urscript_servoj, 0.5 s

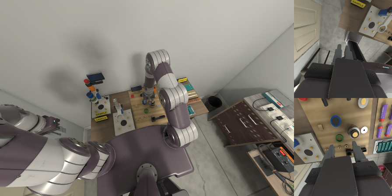R joints -6 49 11 110 0 8 7, 422 -148 165, 3 0 -100, 0 -100 0, 58. L joints 47 -5 10 131 1 45 -40, 232 372 416, 1 0 -100, 14 -99 0, 13. Torso joints 920. Base. Camera 8 -18 931, 50 -14 -86, -27 -96 0
servoj([-0.1116, 0.8507, 0.1848, 1.9284, 0.0005, 0.1464, 0.1153]) # right
rq_move(99) # right
servoj([0.8252, -0.0885, 0.1680, 2.2779, 0.0090, 0.7810, -0.6908]) # left
rq_move(220) # left
set_torso([0.920])
set_base([0.000, 0.000, 0.0000])

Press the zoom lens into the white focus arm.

servoj([0.0166, 0.9752, 0.1848, 1.8089, -0.0115, 0.1754, -0.0021]) # right
servoj([0.8258, -0.0894, 0.1681, 2.2788, 0.0072, 0.7806, -0.6901]) # left
set_base([0.000, 0.000, 0.0001])
